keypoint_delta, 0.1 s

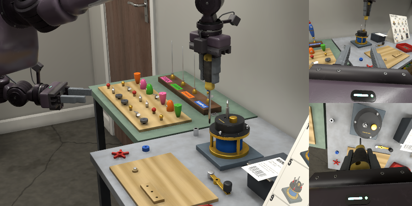R 134 448 1332, 0 100 1, 64 1 -77, 33. L -228 530 1443, 98 0 -20, -20 0 -98, 49. Base. Camera 693, -1 36 93, 100 4 0

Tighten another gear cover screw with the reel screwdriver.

R504500486513501468483501533 L500500500 B500500500
